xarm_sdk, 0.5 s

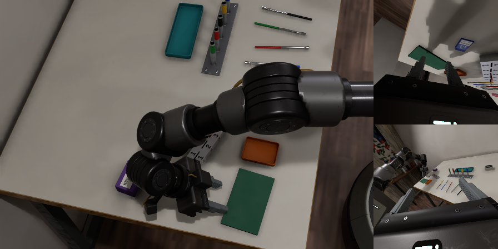R 475 -52 272, 8 99 -12, 98 -10 -18, 110. L 299 675 38, -31 -53 -79, 89 -45 -5, 50. Camera -45 922 1088, 44 -25 -86, -59 -80 -7
right.set_servo_cartesian([475.2, -51.8, 271.8, -124.3, -77.5, 29.2])
right.set_gripper_position(850)
left.set_servo_cartesian([298.9, 675.1, 37.6, -176.7, 37.5, 65.3])
left.set_gripper_position(385)

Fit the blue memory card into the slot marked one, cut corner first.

right.set_servo_cartesian([475.2, -52.0, 271.8, -124.3, -77.5, 29.2])
left.set_servo_cartesian([311.0, 680.4, 38.2, -176.9, 37.0, 65.2])
left.set_gripper_position(308)
